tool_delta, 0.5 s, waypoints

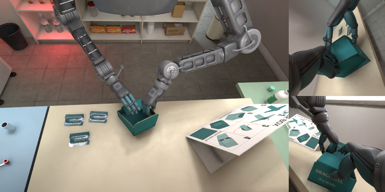R -14 663 346, 48 77 -41, 36 -60 -71, 88, tips 14 12 124, 22 114 121, 4 117 124, -13 115 119. L 75 664 313, 17 92 -34, 82 6 57, 1, tips 16 -40 122, 21 -53 124, 4 -59 127, -13 -63 124. Camera 745, 6 86 51, 100 -7 0

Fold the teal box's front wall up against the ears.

R501492491497502497498t501503500i500501500m500500500r500500500 L499504504500500500499t503494498i499506498m500500500r500500500
